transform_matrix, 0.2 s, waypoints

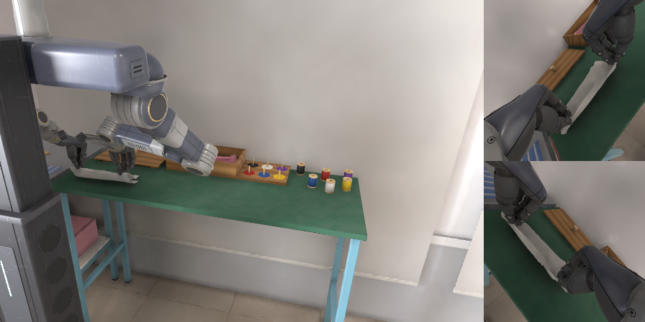R 400 71 65, 6 2 -100, 94 34 6, 0, tips 13 40 124, 20 48 125, 4 49 125, -13 47 122, -28 49 109. L 400 238 65, 6 -1 -100, -94 34 -6, 0, tips 14 -37 126, 20 -50 125, 4 -47 126, -13 -47 122, -28 -49 109. Base. Camera -646 -615 631, 90 20 -40, 23 -97 4
right matrix: -0.341 0.938 0.055 0.400 0.940 0.341 0.018 0.071 -0.002 0.058 -0.998 0.065; gripper: 0.000; thumb: 0.013 0.040 0.124; index: 0.020 0.048 0.125; middle: 0.004 0.049 0.125; ring: -0.013 0.047 0.122; little: -0.028 0.049 0.109
left matrix: -0.339 -0.939 0.056 0.400 -0.941 0.339 -0.012 0.238 -0.008 -0.057 -0.998 0.065; gripper: 0.000; thumb: 0.014 -0.037 0.126; index: 0.020 -0.050 0.125; middle: 0.004 -0.047 0.126; ring: -0.013 -0.047 0.122; little: -0.028 -0.049 0.109
base: 0.000 0.000 0.000

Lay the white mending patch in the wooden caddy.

right matrix: -0.341 0.938 0.055 0.405 0.940 0.341 0.009 0.069 -0.010 0.055 -0.998 0.076; thumb: 0.017 0.060 0.116; index: 0.020 0.037 0.120; middle: 0.005 0.044 0.123
left matrix: -0.339 -0.939 0.056 0.405 -0.941 0.339 -0.012 0.236 -0.008 -0.056 -0.998 0.077; thumb: 0.017 -0.061 0.117; index: 0.019 -0.038 0.121; middle: 0.004 -0.042 0.123
